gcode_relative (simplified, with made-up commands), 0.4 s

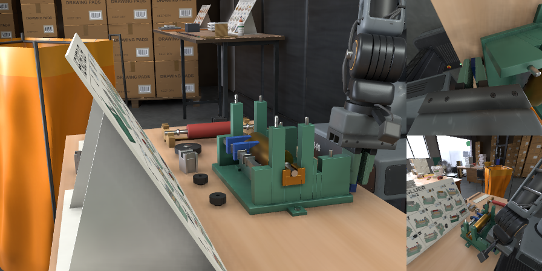R 266 255 31, 14 -2 -99, 99 -4 14, 9. Base. Camera 675 927 297, -22 -94 -25, -97 23 -3

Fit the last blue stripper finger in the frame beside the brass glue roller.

G91 G1 X-8.5 Y-2.1 Z45.3 A0.3 B0.9 C-10.4 S0.0
